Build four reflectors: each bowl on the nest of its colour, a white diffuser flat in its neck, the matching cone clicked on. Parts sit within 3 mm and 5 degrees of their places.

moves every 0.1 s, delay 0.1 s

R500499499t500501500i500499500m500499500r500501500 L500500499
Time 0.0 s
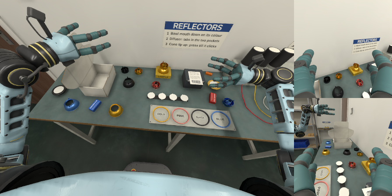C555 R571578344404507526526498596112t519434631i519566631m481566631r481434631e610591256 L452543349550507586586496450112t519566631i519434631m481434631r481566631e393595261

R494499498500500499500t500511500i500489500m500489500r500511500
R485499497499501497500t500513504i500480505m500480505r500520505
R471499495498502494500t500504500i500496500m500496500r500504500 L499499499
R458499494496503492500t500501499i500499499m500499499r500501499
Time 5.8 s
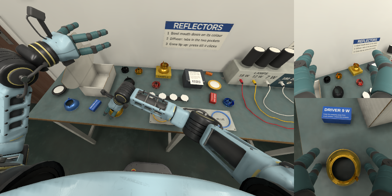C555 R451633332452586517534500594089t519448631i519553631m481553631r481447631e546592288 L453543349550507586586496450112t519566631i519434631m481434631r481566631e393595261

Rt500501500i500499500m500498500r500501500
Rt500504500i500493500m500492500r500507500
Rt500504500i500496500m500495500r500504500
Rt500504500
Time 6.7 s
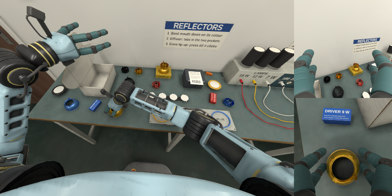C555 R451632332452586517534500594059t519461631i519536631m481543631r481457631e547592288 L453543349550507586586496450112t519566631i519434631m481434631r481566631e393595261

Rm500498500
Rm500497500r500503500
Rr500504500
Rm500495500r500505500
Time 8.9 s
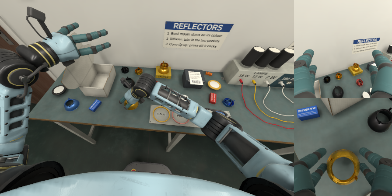C555 R480619338461586534565501576064t519460631i519540631m481543631r481458631e568594287 L453543349550507586586496450112t519566631i519434631m481434631r481566631e393595261

R555491512500519499500m500486499
R555493512500517499500r500513499
R552495511500516500500r500514499
R541498509500513500500m500486499
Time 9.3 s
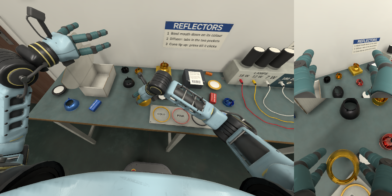C555 R496617342469586540579500561064t519460631i519540631m481542631r481457631e577594285 L452543349550507586586496450112t519566631i519434631m481434631r481566631e393595261

R530499506500510500500r500515499
R516500502500506499500
R507500500m500485499r500516499
hold
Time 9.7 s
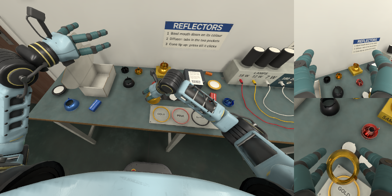C555 R507616345474586544587501550064t519460631i519540631m481542631r481457631e583594282 L452543349550507586586496450112t519566631i519434631m481434631r481566631e393595261

hold
Rr500517499
R502500498m500484499
R505503493
R509507485m500483498r500518498e514502491
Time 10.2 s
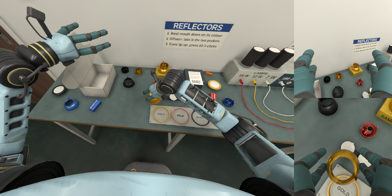C555 R508617345475586544587500550064t519460631i519540631m481542631r481458631e583594282 L452543349550507586586496450112t519566631i519434631m481434631r481566631e393595261

R515512473
R520516464
R521518463r500519498
R519518466m500482498
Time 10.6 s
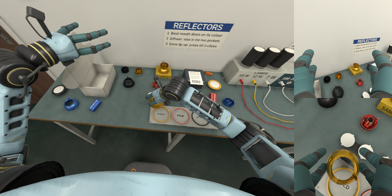C555 R512620338475586545587500549064t519460631i519540631m481542631r481458631e589596277 L452543349550507586586496450112t519566631i519434631m481434631r481566631e393595261

R514514475
R509511483r500519498
R505509490m500481498r500520498
R503510493
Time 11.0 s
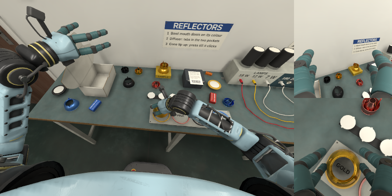C555 R518625328475586544587500549064t519459631i519540631m481542631r481458631e597597268 L452543349550507586586496450112t519566631i519434631m481434631r481566631e393595261

R502510496
R502509497t500493500i500507500m500487500r500514500
R501506499t500488500i500512500m500493501r500507501
Rt500490500m500495502r500505502
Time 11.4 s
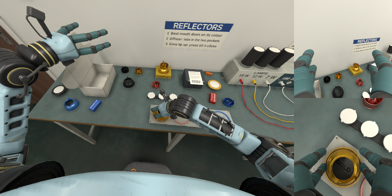C555 R518629327475586544587500549067t519458631i519541631m481542631r481458631e597598266 L452543349550507586586496450112t519566631i519434631m481434631r481566631e393595261

Rm500497502r500504502
Rm500498501r500502501
Rm500499500r500501500
Rm500501500r500499500
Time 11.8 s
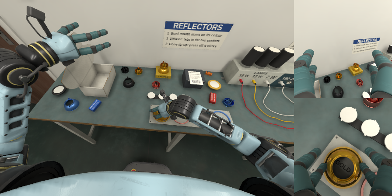C555 R518629327475586544587500549087t519448631i519552631m481544633r481457633e597598266 L452543349550507586586496450112t519566631i519434631m481434631r481566631e393595261

Rm500503500r500497500
Rm500504499r500496499
Rm500506499r500494499
Rm500506499r500494499
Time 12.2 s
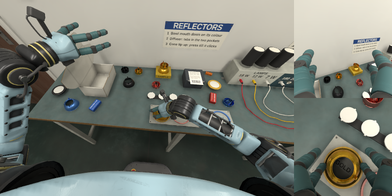C555 R518629327475586544587500549087t519448631i519552631m481547632r481453632e597598266 L452543349550507586586496450112t519566631i519434631m481434631r481566631e393595261

Rr500495499
Rm500503499
hold
hold
R501490499
